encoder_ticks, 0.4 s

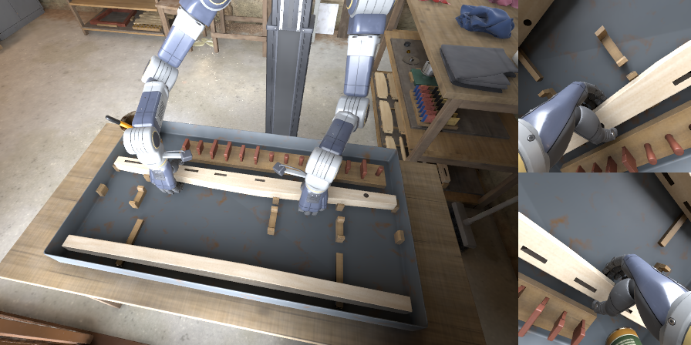R joints 51 44 -71 72 43 -98 13, 418 -283 46, -71 -1 -70, 70 1 -71, 60, tips 15 10 124, 21 87 124, 4 84 126, -13 88 121, -27 88 108. L joints 8 27 -25 74 14 -107 18, 414 131 45, -71 -1 -70, -70 -1 71, 60, tips 15 -11 124, 21 -88 125, 4 -84 125, -12 -87 121, -27 -87 109. Torso joints 580. Base. Camera 872 75 744, -58 -12 -80, -19 98 -1
2624,2547,1242,2871,2532,934,2196,60,15,10,124,21,87,124,4,84,126,-13,88,121,-27,88,108,2136,2358,1764,2894,2205,830,2253,60,15,-11,124,21,-88,125,4,-84,125,-12,-87,121,-27,-87,109,580,0,0,2048

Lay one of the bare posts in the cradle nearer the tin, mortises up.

2644,2567,1248,2935,2537,938,2214,57,15,11,125,21,83,125,4,82,125,-13,83,122,-27,85,109,2154,2373,1744,2955,2206,823,2265,56,15,-11,124,21,-83,126,4,-82,125,-13,-83,122,-27,-86,109,580,0,0,2048
